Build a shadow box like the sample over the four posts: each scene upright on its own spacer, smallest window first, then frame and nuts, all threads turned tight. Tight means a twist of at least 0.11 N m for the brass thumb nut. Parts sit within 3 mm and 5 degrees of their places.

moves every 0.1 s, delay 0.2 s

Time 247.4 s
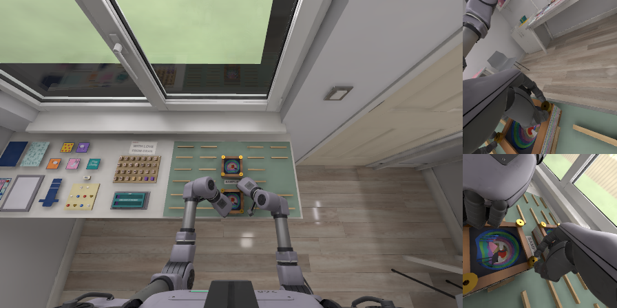C569 R515711282497600503432495574000t513538622i522559624m505544566r488542559l473539553e549651187 L489712256503600498430504571007t514469624i522438626m505456567r488459560l473461554e456652202 E500569

R498505497499497500500t502489502i501509502m500500506r500499506l500499505 L498500499500497500500t500500499i500499500m500500498
R499505497500497500500t502487502i501511502m500500506 L498500499500497500500t500501500r500500499
R500504497500492500500t503486503i501509502m500500505r500499505l500499505 L498501499500492500500i500499500
R500504496499482500500t503486503 L499501499500483500500t500502500
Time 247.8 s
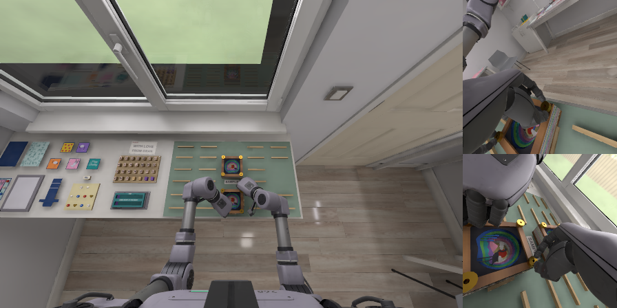C569 R514711282497600503431495572000t513537622i522559624m505544569r489541561l473538555e550651188 L488712256503600498429504570009t514470624i522436626m505456566r488458560l473461554e456652202 E500569

R500501500500469500500t501494501i500501500 L498500501500471500500t500504500i500496500
R500500502500456500500t499500500 L498500501500459500500t500504500
R500500502500448500500t499503500 L498500499500452500500t500502500m500500501r500500501l500500501
R499500502500446500500 L498500499500450500500t501501500m500501504r500501503l500501503
